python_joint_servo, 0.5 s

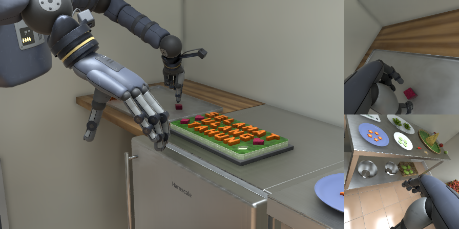R joints -6 104 2 122 75 -49 43, 473 -386 252, 0 0 -100, 100 0 0, 96, tips 15 -12 123, 21 106 124, 4 106 125, -13 107 122, -28 104 102. L joints 21 86 -50 106 45 -84 128, 363 575 51, 0 0 -100, 12 -99 0, 26, tips 15 -18 125, 15 -75 125, 6 -44 74, -10 -40 66, -22 -39 60. Torso joints 773. Base. Camera 696 -1068 510, -20 93 -30, 98 21 -2
right.servo_j([-0.103, 1.812, 0.034, 2.123, 1.310, -0.862, 0.749])
right.gripper.move(0.096)
right.move_thumb(0.015, -0.012, 0.123)
right.move_index(0.021, 0.106, 0.124)
right.move_middle(0.004, 0.106, 0.125)
right.move_ring(-0.013, 0.107, 0.122)
right.move_little(-0.028, 0.104, 0.102)
left.servo_j([0.370, 1.493, -0.880, 1.845, 0.783, -1.464, 2.231])
left.gripper.move(0.026)
left.move_thumb(0.015, -0.018, 0.125)
left.move_index(0.015, -0.075, 0.125)
left.move_middle(0.006, -0.044, 0.074)
left.move_ring(-0.010, -0.040, 0.066)
left.move_little(-0.022, -0.039, 0.060)
torso.move(0.773)
base.move(0.000, 0.000, 0.000)

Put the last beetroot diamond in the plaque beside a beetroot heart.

right.servo_j([-0.105, 1.813, 0.035, 2.123, 1.310, -0.861, 0.749])
left.servo_j([0.364, 1.484, -0.885, 1.826, 0.776, -1.458, 2.231])
left.gripper.move(0.022)
left.move_thumb(0.015, -0.023, 0.125)
left.move_index(0.015, -0.071, 0.125)
left.move_little(-0.021, -0.039, 0.059)
